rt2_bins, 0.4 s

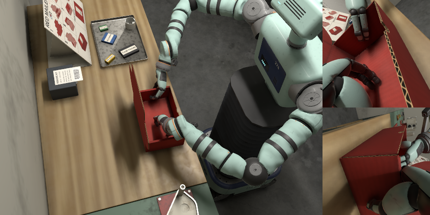R 542 -119 34, 57 2 -82, 4 100 5, 4, tips 12 39 103, 17 55 104, 4 56 104. L 540 47 14, 2 -1 -100, -30 95 -1, 48, tips 12 -8 103, 18 -69 105, 3 -69 105. Base. Camera 798 652 1216, -20 -50 -85, -96 28 6

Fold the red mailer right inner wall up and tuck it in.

0 127 128 131 128 128 128 255 128 128 128 128 128 128 128 128 128 128 128 128 128 128 128 107 128 128 128 128 128 128 128 128 128 128 128 128
